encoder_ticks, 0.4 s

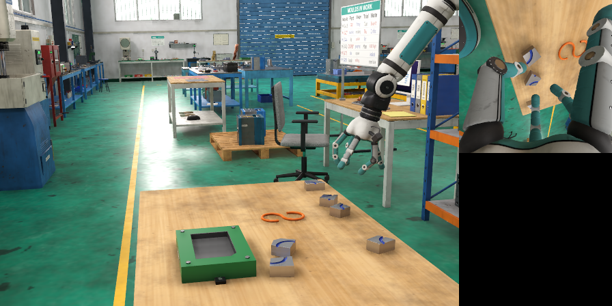R joints 31 26 118 -10 18 56, 516 -285 158, 23 -20 -95, 19 -95 25, 59, tips 0 -38 146, 111 -36 131, 22 30 146, -22 30 146, -111 -36 131. Torso joints 755. Base. Camera 1524 820 520, -46 -86 -21, -88 48 -2
2396,2345,3388,1931,2258,2682,59,0,-38,146,111,-36,131,22,30,146,-22,30,146,-111,-36,131,755,0,0,2048

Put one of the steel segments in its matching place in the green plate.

2396,2345,3388,1931,2259,2682,61,0,-39,146,113,-37,129,22,31,146,-22,31,146,-113,-37,129,725,0,0,2048
